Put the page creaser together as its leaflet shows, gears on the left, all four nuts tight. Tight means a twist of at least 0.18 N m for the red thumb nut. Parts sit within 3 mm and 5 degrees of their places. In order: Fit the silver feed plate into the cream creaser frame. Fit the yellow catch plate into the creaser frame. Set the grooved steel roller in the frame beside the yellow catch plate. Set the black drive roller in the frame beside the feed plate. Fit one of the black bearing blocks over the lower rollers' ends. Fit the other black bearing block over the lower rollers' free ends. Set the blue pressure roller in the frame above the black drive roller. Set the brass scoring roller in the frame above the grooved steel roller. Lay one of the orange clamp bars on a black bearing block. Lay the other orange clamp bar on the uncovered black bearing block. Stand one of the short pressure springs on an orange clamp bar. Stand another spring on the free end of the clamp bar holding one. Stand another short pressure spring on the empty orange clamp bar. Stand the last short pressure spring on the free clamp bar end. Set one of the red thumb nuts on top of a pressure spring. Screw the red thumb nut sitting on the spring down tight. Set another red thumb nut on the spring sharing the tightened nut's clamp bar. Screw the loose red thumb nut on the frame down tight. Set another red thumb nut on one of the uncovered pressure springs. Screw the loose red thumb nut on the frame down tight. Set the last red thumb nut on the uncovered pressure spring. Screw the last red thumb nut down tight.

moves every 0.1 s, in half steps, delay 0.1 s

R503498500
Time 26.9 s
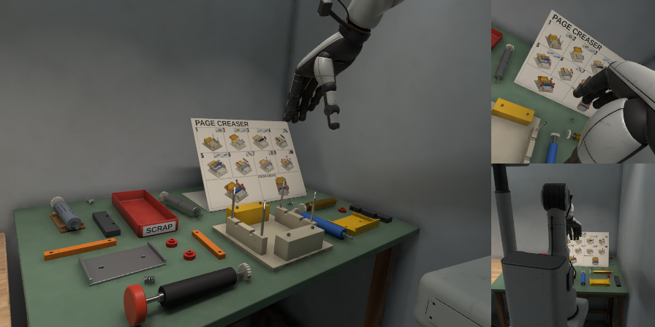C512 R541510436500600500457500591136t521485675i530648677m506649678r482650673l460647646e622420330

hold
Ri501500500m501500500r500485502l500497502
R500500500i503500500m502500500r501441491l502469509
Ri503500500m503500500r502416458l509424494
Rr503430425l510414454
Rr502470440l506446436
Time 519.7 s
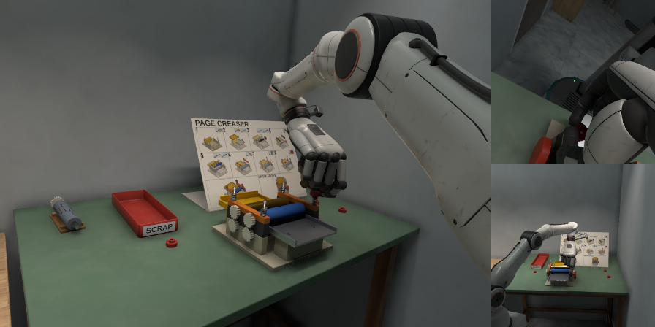C512 R552557432503600501553499415000t528551652i527578655m509564589r485561579l469560572e543486355

Rt500496501i499505500m500500501r501500501l500500501
Rt497488502i497516501m500499507r501500504l499500504
Rt496485503i497518502m500499508r501499506l500497507
Rt496490502i497515502m500500508r500495507l502495506
Rt499499501i500503501m500500508r499497508l502497505
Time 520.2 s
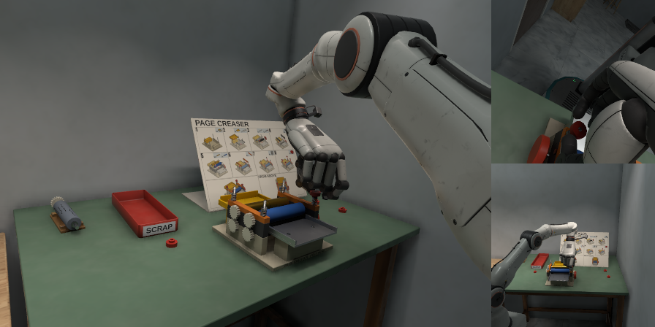C512 R551558432503600501553499415020t525538654i524595656m509563596r486560585l468557578e543485355

Rt500503500i500497500m500499507r499500505l502499504
Rm499499506r500501505
Ri500498500r500500503l501500503
R500498497l500500502
Rm500500501r500499501
hold
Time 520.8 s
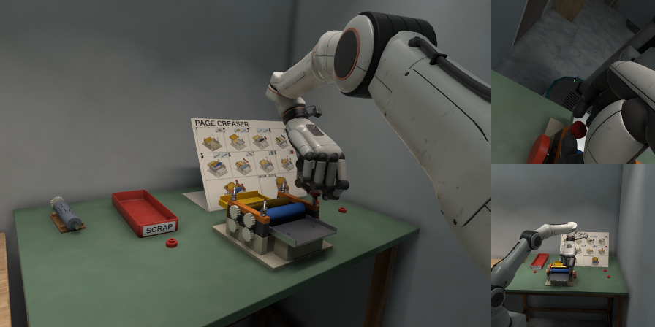C512 R551558432502600501553499415018t524539655i524594656m508562605r486558593l470555584e543485355

Rt500498500i500501500
R497482498500500503500
R491462495500498503500
R487464490499482502500
R483486486498462503500
R489498489498452503500
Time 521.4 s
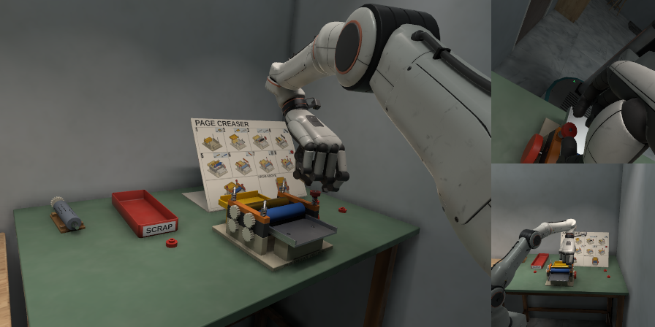C512 R549552431501600501558500418020t524538655i524596656m509562605r486557594l470555585e542483353

R495498494499448502500
R500498497502448501500
R502496497503450500500
R502496497503448500500
R502496497501448498500
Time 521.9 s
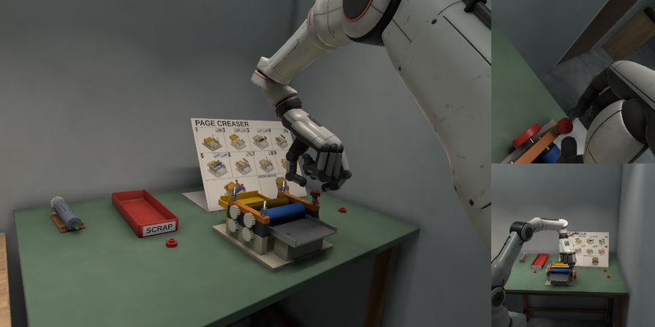C512 R547552430499600499589501455020t524537655i524596657m509562605r486557594l470555585e540470341

R502496497501450498500
R501496498503450500500
R502498497503450500500
R502498497503450500500
R502496497503450500500
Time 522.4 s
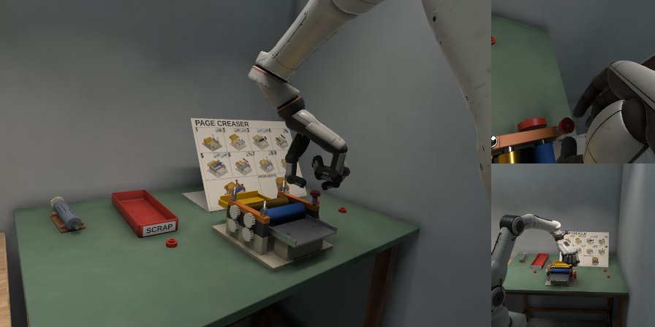C512 R547552430499600499600501503020t524537655i524596657m509562605r486557594l470555585e541459328

R504496498503450500500
R504496498502448501500
R504496498502450501500
R504496498503450500500
R503498500503450500500
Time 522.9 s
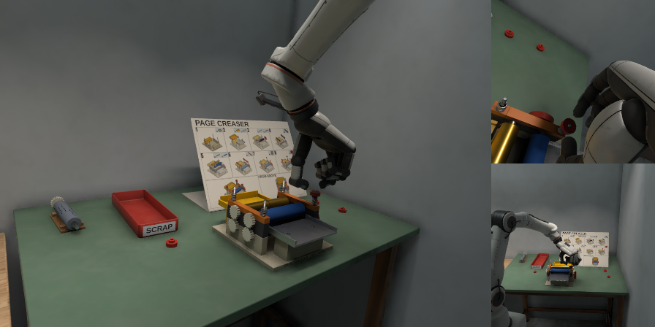C512 R548552430499600499587501550020t524537655i524596657m509562605r486557594l470555585e545451315

R503498500502450501500
R504496498503450502500
R504504498503466502500
R504514498502488501500
R503520500
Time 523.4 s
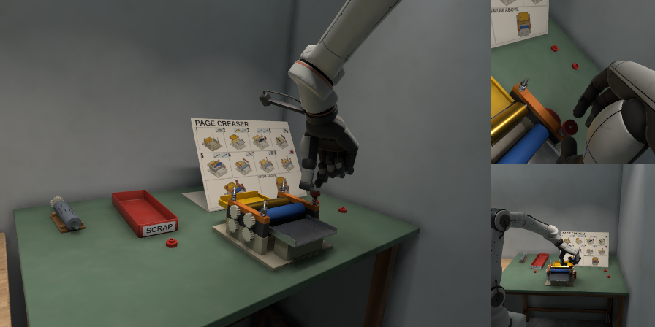C512 R548553430499600499557501582020t524537655i524596657m509562605r486557594l470555585e550447306

R503516500
R501512498
R501510498
hold
hold
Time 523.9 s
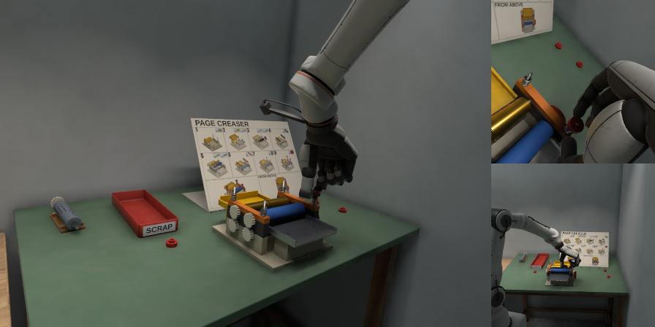C512 R548557430499600499557501582020t524537655i524596657m509562605r486557594l470555585e550448308

hold
hold
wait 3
R503498500501492498500t500502500i500499500
R503498500501486498500t500504499i500497499m500500499r500500499l500500499
R503498500500484500500t500502500i500498500m500499500r500500501l501500500
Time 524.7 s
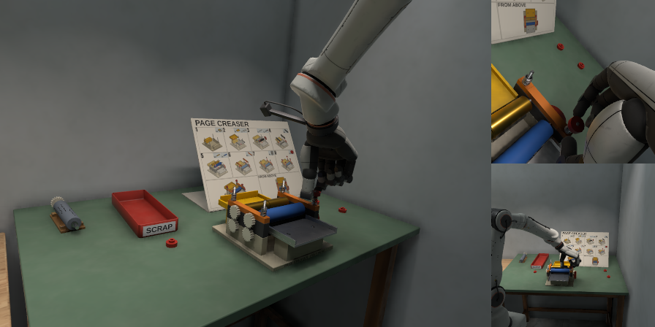C512 R548558430500600500554500584019t524538655i524595656m509562605r486557594l470555585e550448308

R502498501500482500500t500502499i500498499m500500499r500500499
R503498502502482501500t500504499i501496499m500500496r500501496l501501497
R504498501502482501500t500506498i501494498m500500495r500500496l501500496
R503500500500484500500t500498501i500501501m500500502r500500502l500500501
R503498500500486500500m500500503r500500503
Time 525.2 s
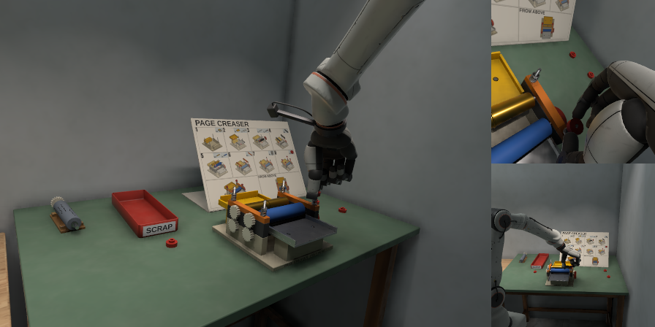C512 R549558431500600500538500592010t524545653i525590655m509561601r486557590l470556581e551447306

R503498500502492501500
Rm500501502r500500501
hold
R498498499500500500500t500505500i500497500m500500501
Rt500506500i500495500
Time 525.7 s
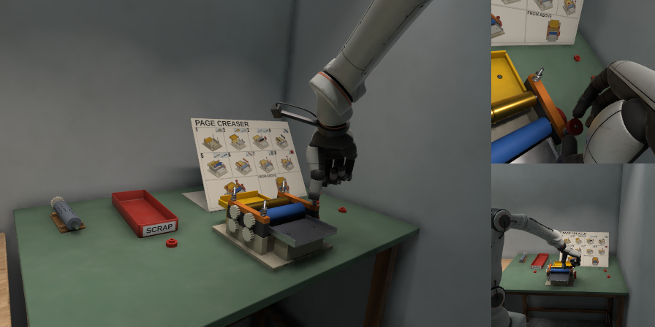C512 R549558431500600500534500594017t524540655i524594657m509562605r486557594l470555585e552447306

Ri500495500
R501498498i501495500
Rt500496500i501495500
Ri500498500
Rt501504497i501494496m500500498r500500498l500500498
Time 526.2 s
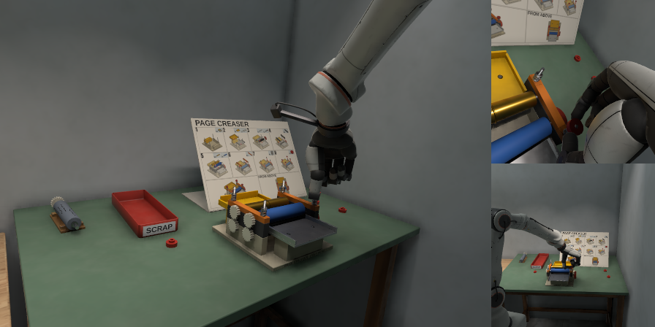C512 R549557431500600500534500594010t524543655i525588657m509561605r486557594l470555585e552447306

Rt501512495i502489494m500500495r500500496l501500496
Rt502517493i503484491r500500496
Rt502516494i503484492m500500495r500500496l501501496
Rm500500496r500500496l501501496
Ri503483492m500500496r500500496
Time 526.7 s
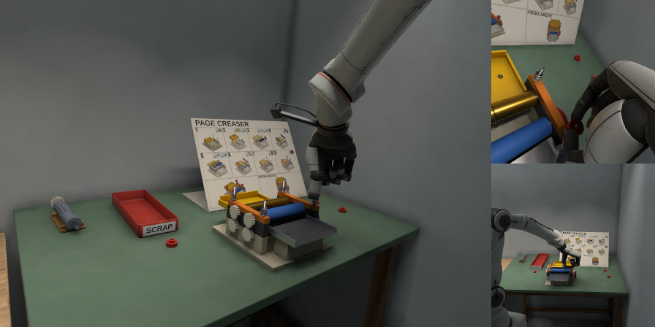C512 R549558431500600500534500594006t525546653i526586656m509562599r486557589l470556580e552447306

Rt502518493i503481491m500500496r500501496l500501497
Rm500500496r499501496l500501497
Rt501518492m500500496r499501496l500501497
R500498497500502500500m500501496r499501496l500501497
R500498497500514500500
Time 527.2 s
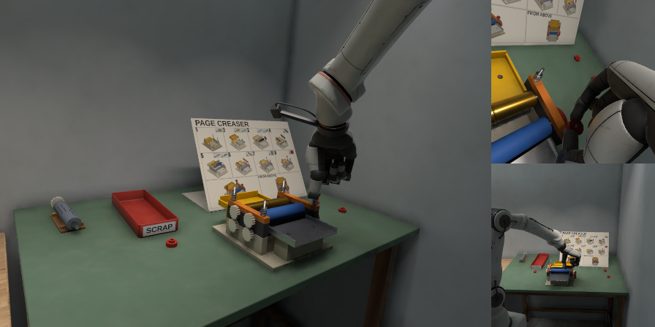C512 R549558431500600500534500594006t525547654i526585656m509562592r486558582l470558574e552447306

R500498497500528500500m500502498r500502498l500501498
R502498497500534500500
R502498497501536498500
R502498494500536497500t503517492m500500499r499502499
R502498494498536499500
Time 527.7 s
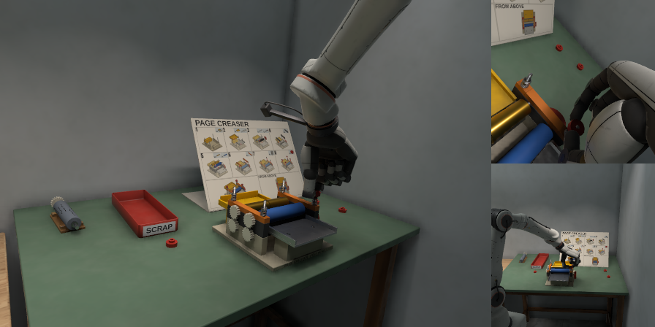C512 R548558431500600501558500581005t523547653i527585656m509564590r486560580l469559572e550448308

R502498494500536500500
R502498494500536500500
R504498495498536499500
R502498494497536500500t506516493
R502498494500528500500
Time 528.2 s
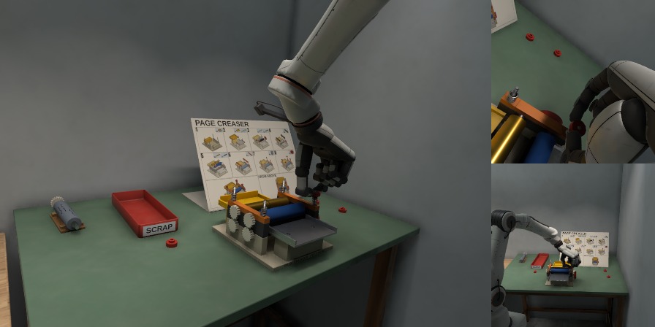C512 R548558432500600500582500558004t521548653i527584656m509564589r485561579l469559572e546451315

R501498498500498500500
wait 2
Rt507517493
hold
Rt507515493i502485492
Rt503507498i500493497
Rt499500500i499500500
Rt499499500i499501500
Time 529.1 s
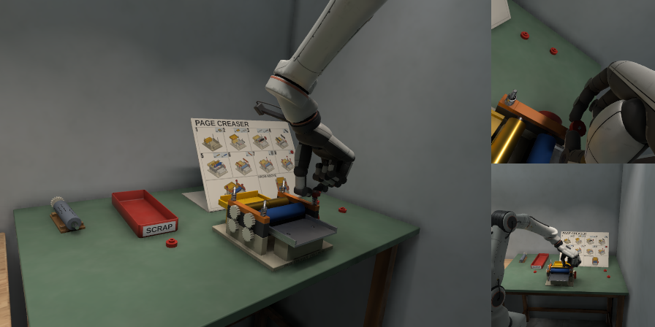C512 R548558432500600500583500556005t522547654i527584656m509564589r485561579l469559572e546452317

Rt500499499i500501499
Rt501498499i500501499
Rt501496500i500503499
Rt502492502i499508500m500498507r500498506l501498505
Rt502495501i498509500m500499508r500498505l500498505
Ri498506501m500500508r501497510l500497508
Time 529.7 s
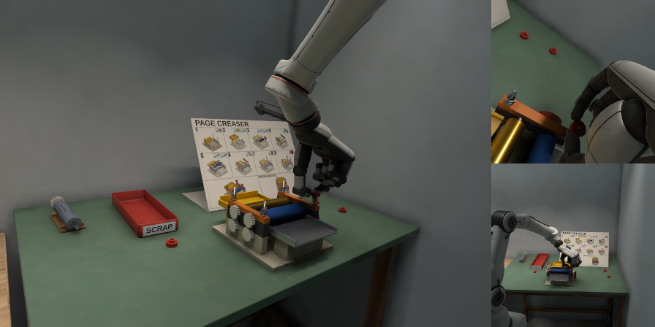C512 R548558432500600500583500556013t522542654i527590656m509563590r485560581l469558573e545452317

Rt501500500i498501500m500500509
Rm500500508r500500505l501500504
Ri500498500m500499506r500500503l501500502
Ri500499500r500500503l501500502
Rm500500501l501500502
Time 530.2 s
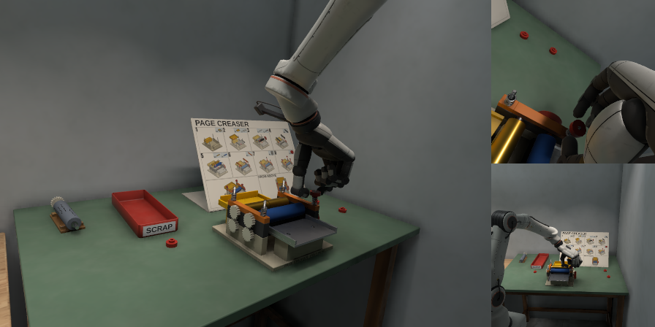C512 R548558432500600500583500556018t524539654i524595656m509562604r486558591l469556582e545452317

Rl501500502
hold
hold
R500492497
R500484497
R504470501502500501500
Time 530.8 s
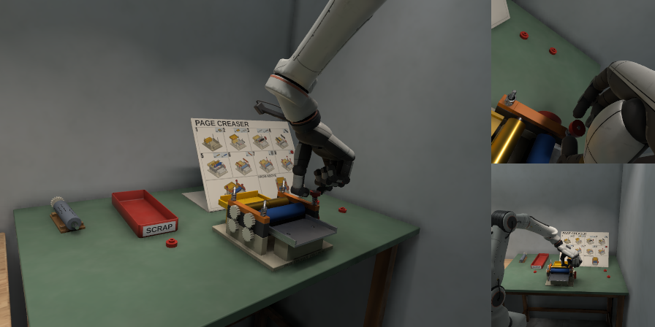C512 R548557432500600500583500556017t524539654i524594656m509562605r486557593l470556584e546452317

R511458509
R529460531505498504500
R549474554509496507500t500499500i500501500
R563488569511496509500t500498500i500502500
R566494574512496507500
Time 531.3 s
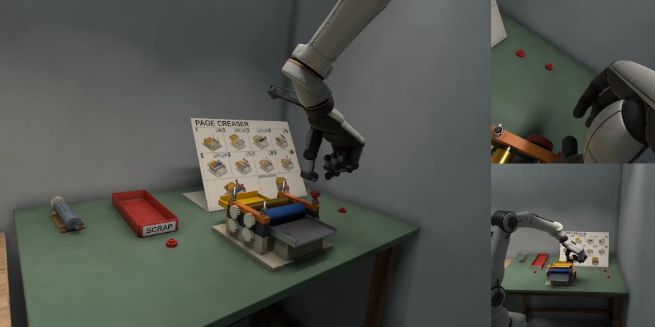C512 R556548441496600505582500558018t524539655i524595656m509562605r486557593l470556584e548451317

R566502574512496507500
R566510574514496508500
R566522574514496508500
R564530570514496508500
R561540568515498507500
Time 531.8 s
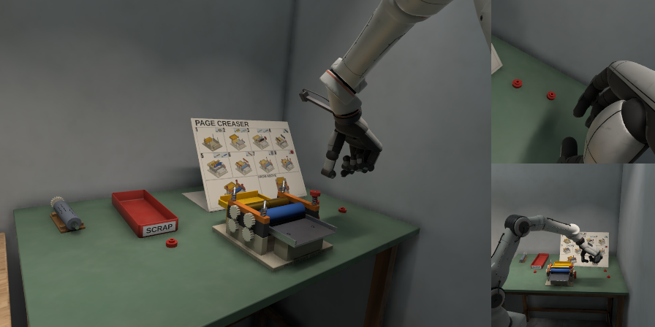C512 R573552462488598513579501561020t524537655i524596656m509562605r486557593l470556584e555458329

R559548564514498505500
R553556559512498507500
R553562556512498507500
R548568552511498506500
R541568545511498506500
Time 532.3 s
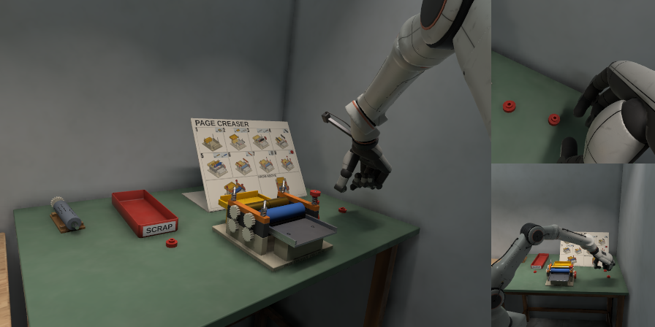C512 R588567480481596521577501563020t524537655i524596656m509562605r486557593l470556584e563470343

R531558535510498503500
R523542523509500502500
R511522511
hold
hold
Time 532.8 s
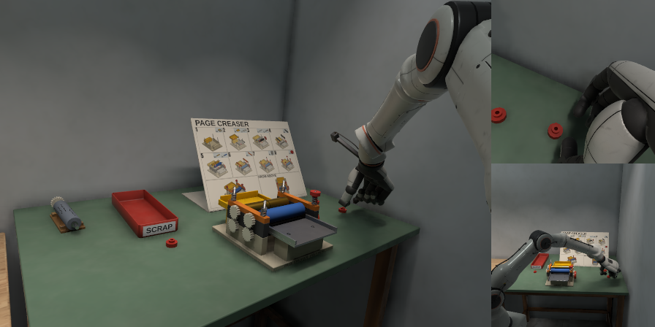C512 R594579487478594525576500565020t524537655i524596656m509562605r486557593l470556584e568480351

hold
hold
hold
R498498499
R496498499
hold
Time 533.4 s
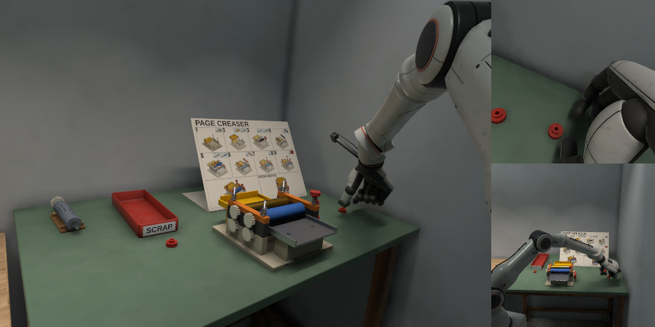C512 R594579487478594526577500564020t524537655i524596656m509562605r486557593l470556584e568480351

hold
hold
R492510507
R485524516502498501500
R485526516
R490518510
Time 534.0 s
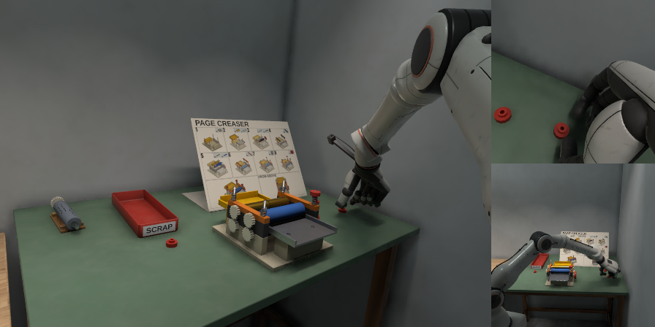C512 R592582489478594526576500565020t524537655i524596656m509562605r486557593l470556584e567483353

R494512505
R495512504
R496504502
hold
hold
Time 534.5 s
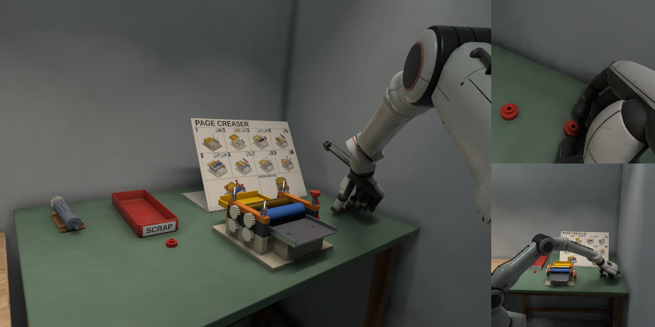C512 R590586492478594526576500565020t524537655i524596656m509562605r486557593l470556584e567486355

hold
R500498497
R500500497
hold
R500500497
R500500497
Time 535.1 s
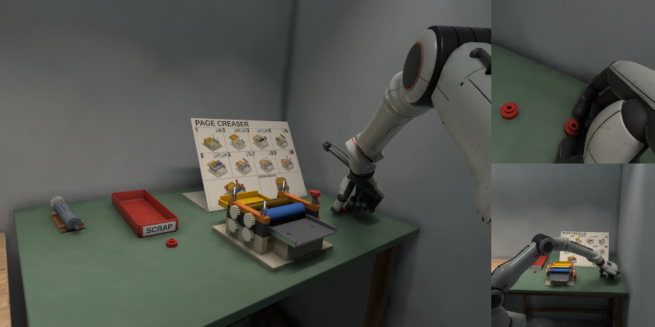C512 R590587491478594526576500565020t524537655i524596656m509562605r486557593l470556584e567486355

R500502497
Rt501506500i500495500
hold
R498500499i500495500
R498500499i501495500
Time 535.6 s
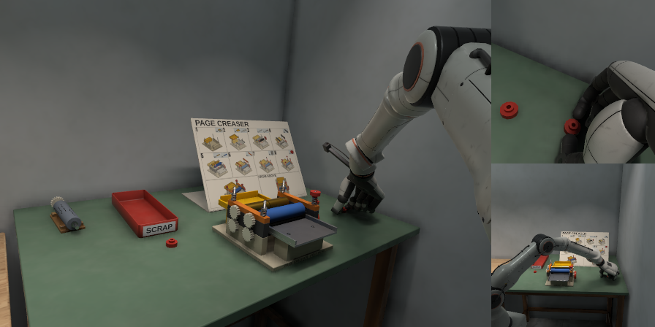C512 R590587491478594526576500565013t525542655i524592656m509562605r486557593l470556584e567487355

hold
R500500497t500501500i501495500
Rt500502500i500495500
Rt500503500
Rt500499500i499500500
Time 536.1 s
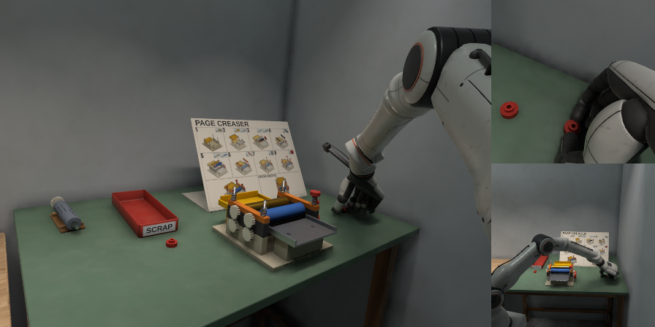C512 R590587491478594526576500565009t525544654i525586657m509562605r486557593l470556584e567487356

Rt500501499i500498499m500500499r500500499l500500499
Rt500504498i501496498m500499495r500500496l500500496
Ri501495498l501500496
Rt500506499i501494498m500500495r500500496l501501496
Rt500505499i501495499m500500495r500500496l501501496
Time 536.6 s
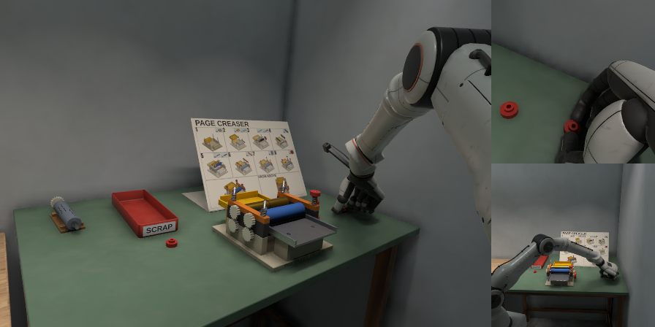C512 R590587491478594526576500565007t525545654i526585656m509561601r486557590l470556580e567487356

Rt500506499i501495498r499500496
Rm500500496r499501496l500501497
Rm500500496r500501496l500501497
R500494497m500500496r500501496l500501497
R500486497m500501496r500501496l500501497
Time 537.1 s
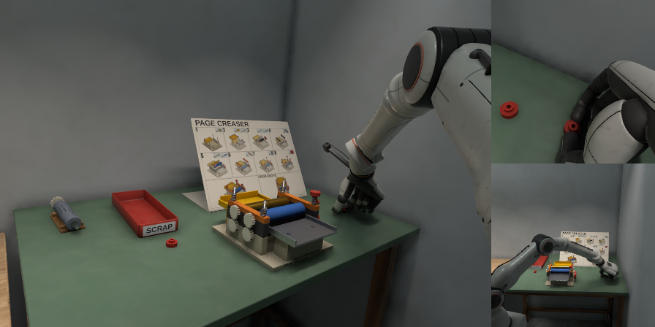C512 R590587491478594526576500565007t525545654i526585656m509561594r486558583l470558575e567487356

R501472496t500504498i500496498
R505454494498500499500t500502499i500497499m500502498r499502498l500501499
R510448487492498494500i500498499m500501501r499502501l500500501
R512456481484496485500m500500502r500501502l501499502
R513468477476494479500m500500503l501499503
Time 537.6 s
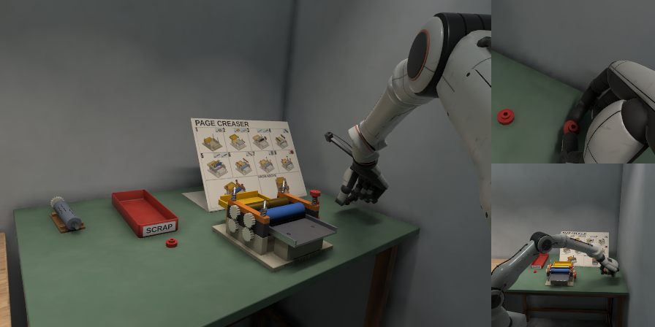C512 R592578489481596522576500565008t524544654i525585656m509563591r486560581l469559573e567483353

R513476477473492476500t501503499i501497499r500500501l501500501
R513482477472492473500t501504499i501496499m500501500r500500499
R514486475472494473500t501505498i501496498m500500498r499501498l500501498
R514490475472494473500i500495498m500500497
R514492475474492472500t500506498r500501498
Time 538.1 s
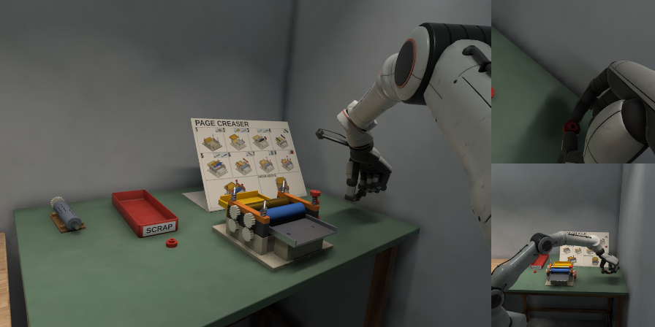C512 R598573482502600497572500570008t525545654i526585656m509563592r486560581l469559574e564486355

R514494473474492472500i501495498m500501498l500500499
R515494471474494472500t500507498i501494498
R514498473474494472500r500501499
R515500474474492472500
R515504474475492470500
